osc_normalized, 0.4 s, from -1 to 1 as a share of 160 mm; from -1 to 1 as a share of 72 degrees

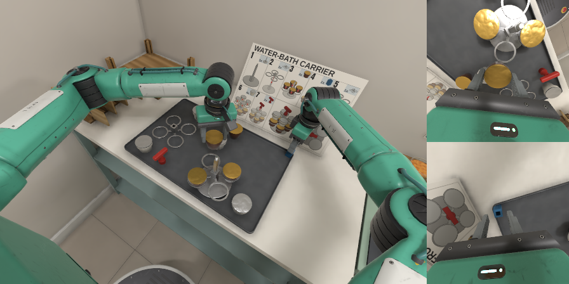R 774 -155 66, 0 0 -100, -99 15 0, 42. L 593 80 127, 0 0 -100, -69 72 0, 58. Base. Camera 216 -126 628, 55 30 -77, 54 -84 6

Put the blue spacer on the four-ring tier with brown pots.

[-0.001, -0.004, -0.005, 0.000, 0.000, 0.000, 0.23, -0.193, -0.086, -0.131, 0.001, -0.005, 0.006, 0.04, 0.000, 0.000, 0.000]
